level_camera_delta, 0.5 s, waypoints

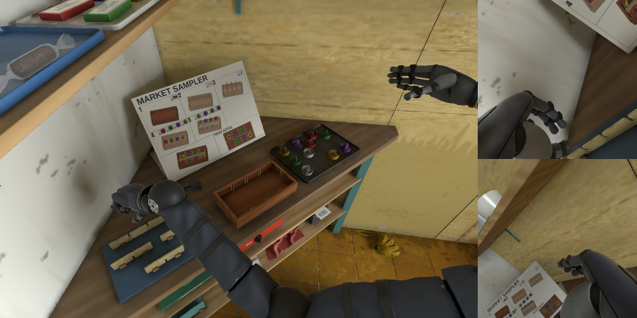R 375 325 566, -97 19 13, 14 0 99, 96, tips 15 -12 123, 21 106 124, 4 106 125, -13 107 122, -28 104 102. L -301 584 384, -43 90 -11, 64 21 -74, 16, tips 15 -32 125, 24 -62 126, 6 -62 125, -10 -40 66, -22 -39 60. Camera 693, -2 71 71, 100 3 0

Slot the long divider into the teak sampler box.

R500500500 L491537500477514507499t500500500i500500500m501500501r500500500l500500500
